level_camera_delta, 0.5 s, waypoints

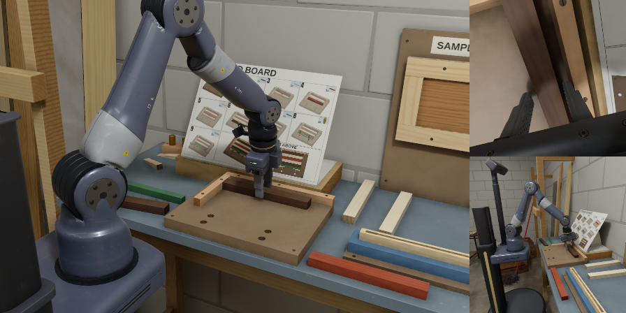R 86 546 1136, 6 99 14, 45 -16 88, 43. Base. Camera 601, 1 38 93, 100 -2 0

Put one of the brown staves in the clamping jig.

R506494513514500492500 B500500500
